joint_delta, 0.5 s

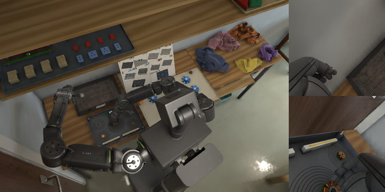R joints 60 9 -95 78 85 -44 -39, 409 128 41, 0 0 -100, -19 98 0, 28, tips 12 18 104, 20 59 105, 5 59 105, -8 35 47, -18 35 43. L joints 114 56 -123 95 85 -42 28, 599 279 283, 0 0 -100, -97 26 0, 81, tips 13 10 103, 18 -89 104, 3 -90 105, -11 -90 102, -24 -88 86. Torso joints 761. Base. Camera -79 292 1362, 37 -30 -88, -57 -82 4

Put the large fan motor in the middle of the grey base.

R494499499494499504493485t500508499i499497500m500496499r500500500l500499501 B500500500
